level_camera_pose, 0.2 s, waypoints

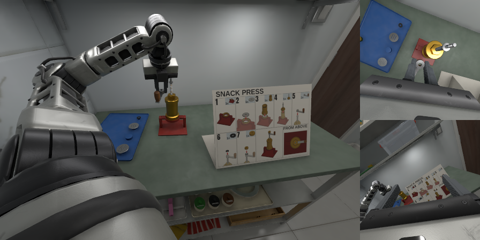R 361 14 54, 5 7 100, 95 31 -7, 110. L -74 204 488, -9 93 36, 97 1 22, 20. Base. Head 50 36. Camera 1232, 0 59 81, 100 0 0
R590504263505507600595531493110 L482551372491593536597501522020 B500500500 E500500

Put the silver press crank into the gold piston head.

L495541374477593529578500562016 E499500
